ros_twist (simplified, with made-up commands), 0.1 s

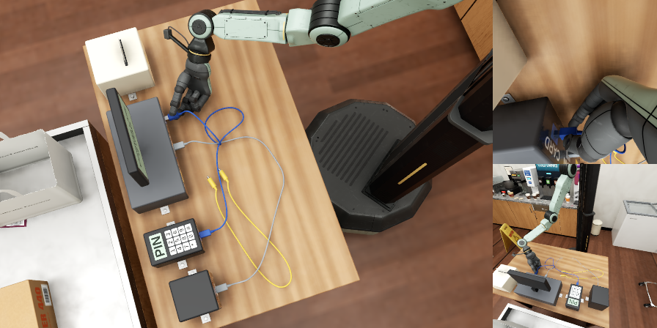R 547 452 48, -13 98 -14, -26 -17 -95, 2, tips 19 40 148, 22 70 150, 8 53 78, -13 50 70. Base. Camera 86 752 1423, 15 -21 -97, -81 -59 0

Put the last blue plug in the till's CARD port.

twist: {linear: {x: 0.009, y: 0.006, z: -0.002}, angular: {x: 0.00, y: 0.00, z: 0.00}}
gripper: {position: 0.000}
thumb: {thumb_x: 0.000, thumb_y: 0.000, thumb_z: 0.000}
index: {index_x: 0.001, index_y: -0.012, index_z: 0.004}
middle: {middle_x: 0.000, middle_y: 0.000, middle_z: 0.000}
ring: {ring_x: 0.000, ring_y: 0.000, ring_z: 0.000}
cmd_vel: {linear: {x: 0.000, y: 0.000}, angular: {z: 0.00}}
